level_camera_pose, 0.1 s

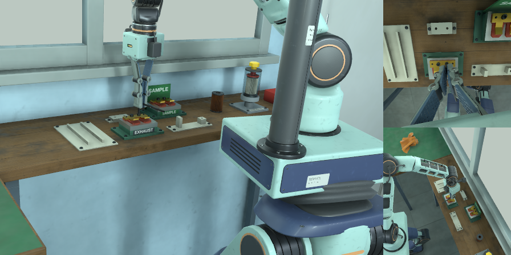R -108 367 1180, 0 100 1, 65 0 76, 4. Camera 454, 3 35 94, 100 -8 0
R473592545500600501565500576004

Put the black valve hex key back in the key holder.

R475589546500600500546500589000
